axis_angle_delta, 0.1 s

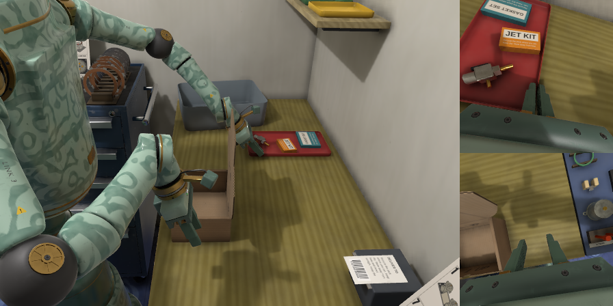R 393 -204 942, 35 -2 -94, -4 -100 0, 40. L 629 316 822, 64 -4 -77, -6 -100 1, 6. Base. Camera 391 -804 1507, 10 85 -52, 99 -10 3

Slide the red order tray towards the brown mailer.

right position: 0.0 0.0 0.0
left position: 0.0 0.0 -0.1; rotation: 0.56 -0.72 0.41 0.2; gripper: 0.0
base: 0.0 0.0 0.0
